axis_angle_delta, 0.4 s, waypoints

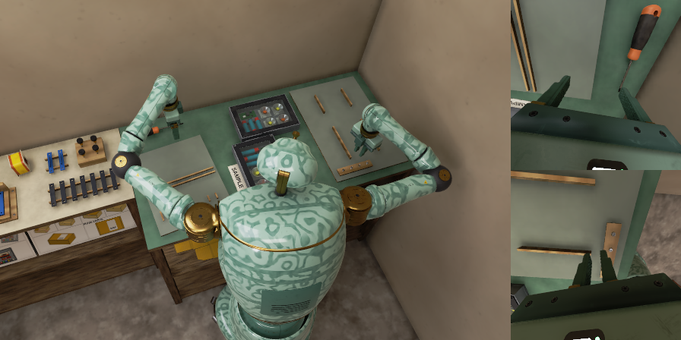R 432 -378 873, 0 0 -100, -87 -49 0, 17. L 599 320 908, 0 0 -100, 98 21 0, 90. Base. Camera -387 210 2138, 52 -12 -85, -14 -99 5

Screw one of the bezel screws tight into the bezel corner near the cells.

right position: -2.7 -3.9 -1.7; rotation: -0.09 0.22 0.97 2.7
left position: 0.0 0.0 0.0
base: 0.0 0.0 0.0
